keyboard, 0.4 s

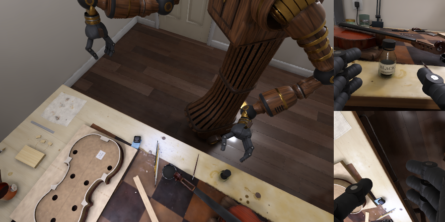R -311 590 680, -2 98 -21, 73 16 67, 45, tips 0 -32 144, 23 31 146, 0 30 146, -23 31 146. L 296 776 256, -48 3 -88, -88 0 48, 75, tips 0 48 145, 23 -45 147, 0 -45 147, -23 -45 147. Camera 847, 0 85 52, 100 0 0

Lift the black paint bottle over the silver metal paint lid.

L> a3 f6 s6 x10 thumb 0 -7 0 index 0 6 0 middle 0 6 0 ring 0 6 0
